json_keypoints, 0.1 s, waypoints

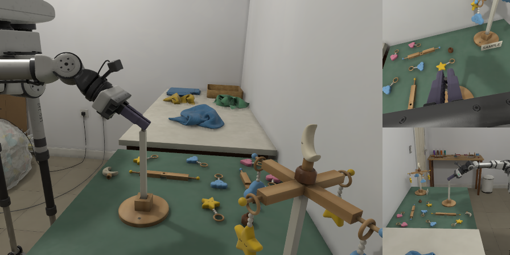R 778 -186 260, 82 13 -56, 17 -99 1, 7. Base. Camera 1032 -778 456, -21 93 -30, 97 23 5
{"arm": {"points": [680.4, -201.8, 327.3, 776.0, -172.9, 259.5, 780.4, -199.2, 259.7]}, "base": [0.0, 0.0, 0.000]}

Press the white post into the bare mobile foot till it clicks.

{"arm": {"points": [681.7, -202.8, 311.0, 777.5, -177.3, 242.7, 780.8, -197.0, 242.9]}}
